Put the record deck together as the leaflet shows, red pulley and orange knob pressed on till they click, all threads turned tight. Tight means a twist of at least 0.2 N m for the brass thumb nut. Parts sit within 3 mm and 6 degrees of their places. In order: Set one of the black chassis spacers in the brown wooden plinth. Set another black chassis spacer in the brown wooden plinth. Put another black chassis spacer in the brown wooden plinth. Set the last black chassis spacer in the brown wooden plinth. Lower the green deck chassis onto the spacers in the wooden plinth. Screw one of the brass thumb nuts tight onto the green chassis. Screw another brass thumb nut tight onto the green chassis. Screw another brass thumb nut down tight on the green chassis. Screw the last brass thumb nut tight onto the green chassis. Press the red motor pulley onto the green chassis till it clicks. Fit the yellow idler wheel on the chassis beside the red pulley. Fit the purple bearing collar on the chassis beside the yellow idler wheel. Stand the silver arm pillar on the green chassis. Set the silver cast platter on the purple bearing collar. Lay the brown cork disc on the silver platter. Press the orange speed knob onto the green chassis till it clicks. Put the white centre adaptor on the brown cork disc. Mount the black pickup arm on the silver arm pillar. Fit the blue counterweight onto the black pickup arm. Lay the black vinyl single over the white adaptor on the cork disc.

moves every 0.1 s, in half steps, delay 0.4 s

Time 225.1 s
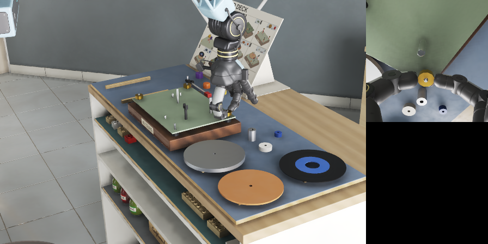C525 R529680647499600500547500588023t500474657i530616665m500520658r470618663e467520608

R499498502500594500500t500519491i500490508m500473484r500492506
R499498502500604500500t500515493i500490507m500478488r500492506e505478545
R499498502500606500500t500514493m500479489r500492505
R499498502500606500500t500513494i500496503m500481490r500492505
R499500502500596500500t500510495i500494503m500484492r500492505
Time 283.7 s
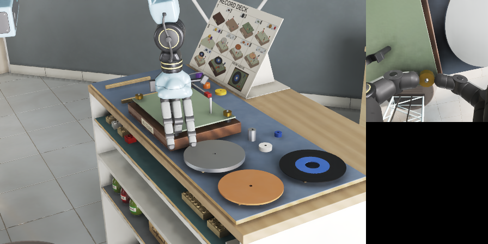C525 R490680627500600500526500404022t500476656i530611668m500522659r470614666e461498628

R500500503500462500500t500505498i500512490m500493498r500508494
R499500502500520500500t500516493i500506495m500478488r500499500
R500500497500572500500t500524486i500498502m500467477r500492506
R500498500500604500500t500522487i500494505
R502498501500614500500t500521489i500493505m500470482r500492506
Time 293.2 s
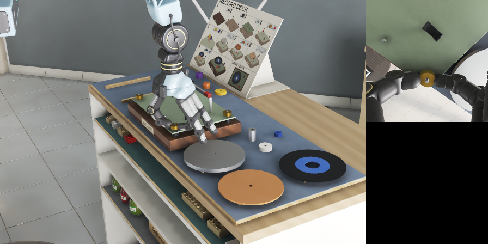C525 R490681626499600500588501453018t500478657i530608670m500520658r470600674e460499619

R503498500500552500500
R503498500500550500500
R503498500498550499500
R503498500498550499500
R503498500500550500500
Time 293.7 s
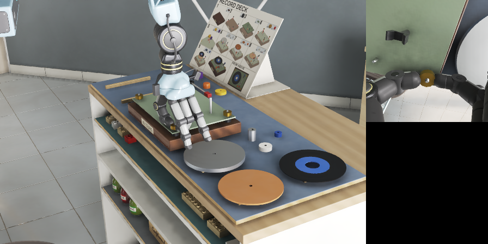C525 R490681626499600500559501419018t500478657i530608670m500520658r470597676e461499623

R503498500500552500500
R501498498500546500500
R501498498500526500500
hold
R501498498500502500500
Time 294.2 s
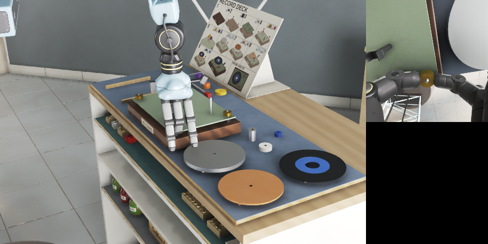C525 R490681627500600500518500402017t500479657i530608670m500519658r470597676e461498627

Rt500525484m500465475
Rt500517491m500475486
Rt500504498m500493497
Rt500499500m500499500
Rm500499500
Rt500500499m500499499
Rt500500499m500500499
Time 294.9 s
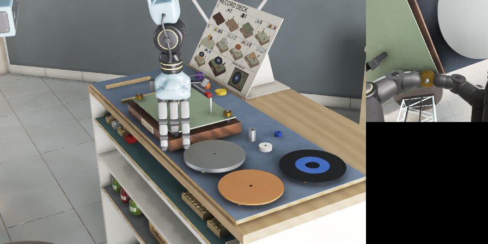C525 R490681627500600500502500400017t500478657i530608670m500519658r470597676e462498629

R500498500500486500500t500498499m500501499
R500498500500444500500m500501499
R500500500500406500500
R500500500500388500500
R500500500500384500500i500501499m500501500r500502499e494502459
R499500502500384503500t500501500
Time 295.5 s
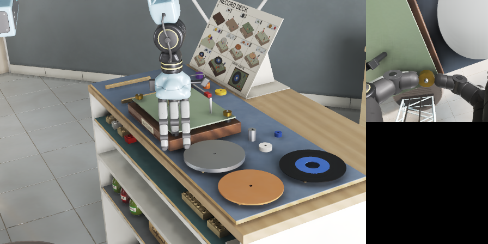C525 R490681626500600500505500400023t500475657i530608670m500521659r470597676e462498629

R498500499499400502500t500501501i500517486m500500502r500528481
R500500500500442500500m500497502
Rt500500501i500516487
Rt500501500m500499500
Rt500512495i500504497m500483491r500499500
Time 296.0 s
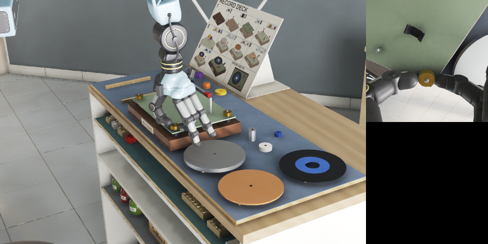C525 R490681626499600500585500448025t500474657i530606671m500522658r470598675e460498621

Rt500521489i500499501m500469479r500495505
Rt500525485i500494504m500463472r500493506
Rt500523486i500491507m500464473r500492506
Rt500524486i500492506m500463473r500492506
R500498500500506500500i500492505r500492506
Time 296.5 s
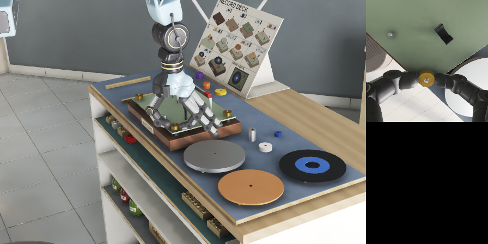C525 R490681626500600500596500471021t500476657i530621661m500520660r470623658e460499619

R500498500500524500500i500492505r500492505
R500498500500540500500i500493504m500463474r500492505
R500498500500548500500t500522487i500492505m500465476r500492504
R502498501500550500500t500523486i500493504m500464475r500492504
R502498501500550500500r500493504
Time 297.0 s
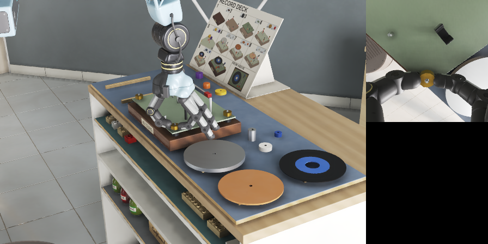C525 R490681626499600500595501469017t500479656i530610668m500519659r470612667e460499619

R500498500498550499500t500520489i500496502m500468480r500492504
R500500500498550499500t500517490m500471482
R500500500500548500500t500514492i500496502m500476486r500495502
R501500498500548500500t500511494m500480489r500495502
R501500498500550500500t500513493i500498500m500478487r500497501
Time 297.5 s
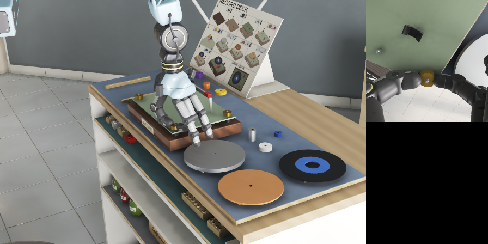C525 R490681626499600500575501434017t500479657i530600675m500519659r470600674e461498622

R502500501498550499500t500516492m500475485r500500499
R500500500498550499500t500519490m500471482r500502499
R500500500500550500500t500521488i500499500m500468479
R500500500500544500500t500522487i500499500m500467477
R501500498500526500500t500521487r500501500
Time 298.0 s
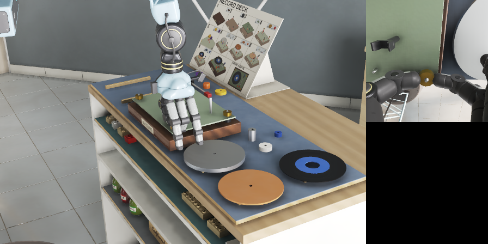C525 R490681626499600500539501408017t500478657i530595677m500519659r470592678e461498626

Rm500467478
R500500500500498500500t500521488i500501500
hold
hold
hold
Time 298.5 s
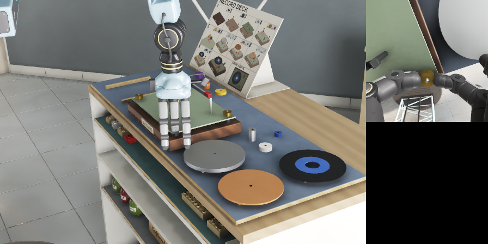C525 R490681627499600500503500400017t500479657i530594676m500519659r470594677e462498629

hold
Rt500515492m500475486
Rt500505498m500492497
Rt500499500m500499500
Rm500499500
Rt500499500m500500499
R503500500500494500500
R502500501500456500500t500497499m500502499
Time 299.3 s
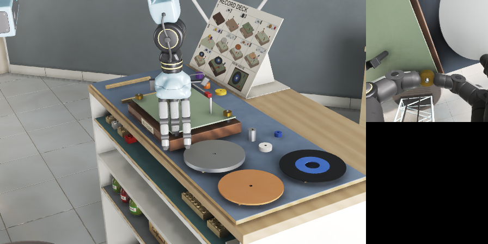C525 R490680627500600500505500400019t500478657i530595676m500520660r470594677e461498629

R500500500500414500500
R500500500500390500500m500502500
R500500500500386500500t500499500m500501500
R499500502500386500500t500501500
R499500502499396502500t500502502i500530481m500499501r500530480
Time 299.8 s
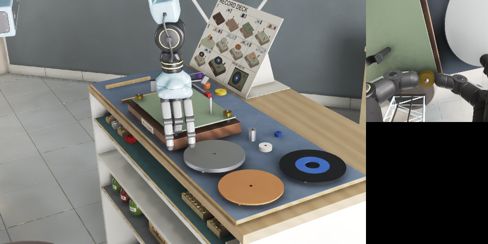C525 R490680627500600500525500403024t500475657i530595676m500522659r470594677e461498629

R500500500500434500500t500505502m500496501
R500500500500476500500i500522484
Rt500499500m500499500
Rt500508495i500500499m500485492r500499501
Rt500518489i500498502m500470480r500496504
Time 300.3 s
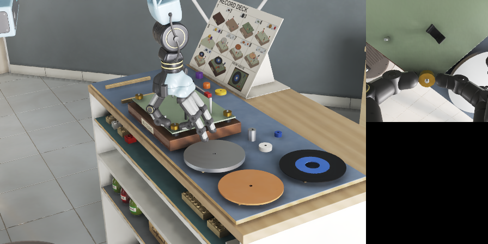C525 R490680627500600499594500467025t500475657i530612667m500523660r470610668e461498622

Rt500525484i500495504m500462471r500493506
Ri500494505m500464473r500492506
Rt500525485i500493505m500463473r500492506
R500498497500502500500t500524486i500493505r500492505
R500498497500518500500i500494504r500492505
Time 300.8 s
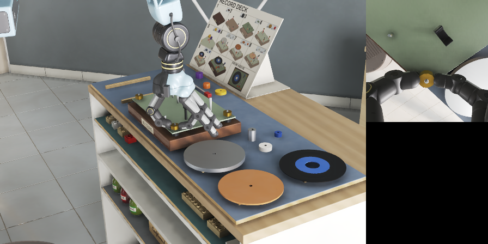C525 R490681627500600500596500471019t500477657i530618663m500519659r470621660e460499621

R501498498500538500500i500494504r500492505
R501498498500548500500r500492505
R500498500500548500500i500496502r500492505
R500498500501548498500t500523486m500465475r500491504
R500498500501550498500i500498501r500492504
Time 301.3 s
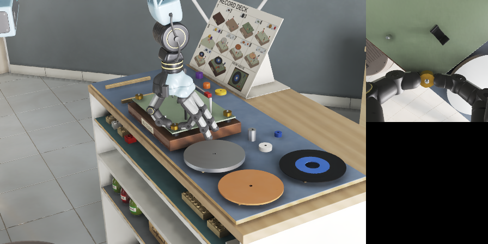C525 R490681627499600499592501462017t500479656i530609670m500519659r470608669e461499621

R501498498500552500500t500524485i500496502m500463473
R500500500500494500500
hold
Ri500497501
hold
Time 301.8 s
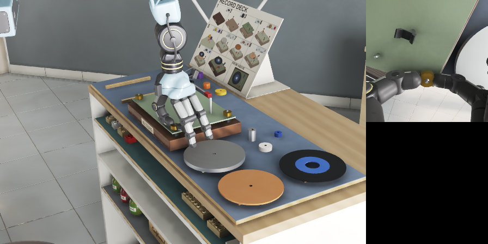C525 R490681627499600500567501426017t500479657i530603673m500519659r470596675e461498624

Ri500497501
Rt500519489i500497501m500469480
Rt500508496i500500501m500486494
Rt500499500i500502499m500499500
Rm500499500
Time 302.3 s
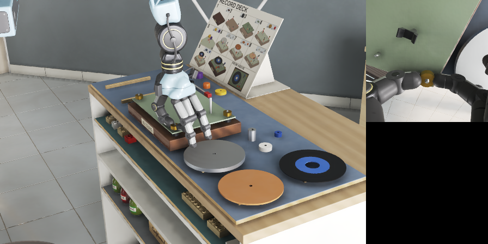C525 R490681627499600501572501431016t500479656i530597675m500519659r470595676e461498624

Rm500499500
Rt500500499m500500499
Rt500498499m500501499
Rt500494500i500508496m500505499r500509496
Rt500494501i500515491m500506500r500518490
Ri500516490m500505501r500522486
Rt500499501i500515489m500502501r500516489
R500498500i500512491r500512491
